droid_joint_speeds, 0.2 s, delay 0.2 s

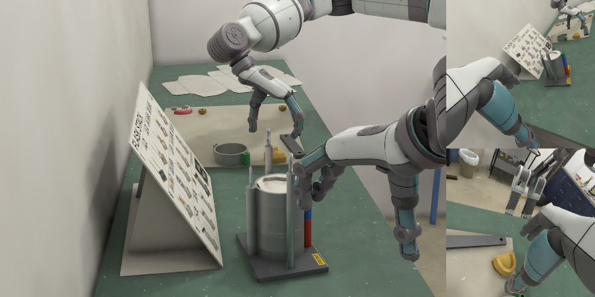R joints 119 62 -103 104 124 -93 -113, 557 -318 98, -1 2 -100, -88 47 1, 100, tips 21 -2 153, 30 118 155, 6 118 154. L joints 82 99 -53 107 134 -60 -46, 551 501 262, 3 -23 -97, -66 73 -19, 119, tips 22 14 152, 30 -130 154, 6 -130 154. Torso joints 451. Base. Camera 734 1163 620, -3 -93 -36, -100 4 -4

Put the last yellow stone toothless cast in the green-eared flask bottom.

[-0.07, -0.01, 0.00, -0.01, -0.05, 0.05, -0.03, 0.31, 0.000, 0.038, 0.000, 0.000, -0.039, 0.000, 0.000, -0.034, 0.000, 0.00, 0.00, 0.00, 0.00, 0.01, 0.00, -0.01, 0.00, 0.000, 0.000, 0.000, 0.000, 0.000, 0.000, 0.000, 0.000, 0.000, 0.000, 0.000, 0.000, 0.00]
